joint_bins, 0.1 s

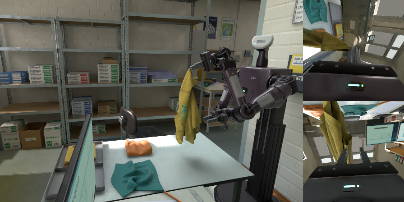R joints 20 4 -78 105 77 -31 -9, 494 76 258, 98 11 -15, -12 99 0, 38. L joints 57 0 -27 112 -5 -100 -61, 593 38 583, 92 -8 -38, 37 -3 93, 0. Torso joints 743. Base. Camera 1134 1093 662, -26 -94 -24, -97 26 2

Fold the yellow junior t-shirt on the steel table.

127 130 128 129 128 128 128 87 128 128 128 128 128 128 128 2 128 128 128 128
